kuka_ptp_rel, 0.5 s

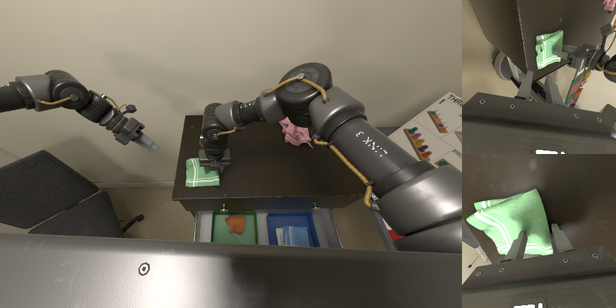R joints 85 -14 -122 76 -53 3 -7, 457 88 403, -2 10 -99, 15 -98 -10, 50. L joints 91 56 -113 95 -49 35 -60, 474 299 524, -16 -62 -77, -20 -74 64, 26. Torso joints 931. Base. Camera 120 3 1050, 54 2 -84, 4 -100 0

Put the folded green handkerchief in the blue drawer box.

R: PTP_REL {A1 0.01, A2 -0.12, A3 -0.06, A4 -0.03, A5 -0.14, A6 -0.13, A7 0.07}
R: GRIP(9.2)
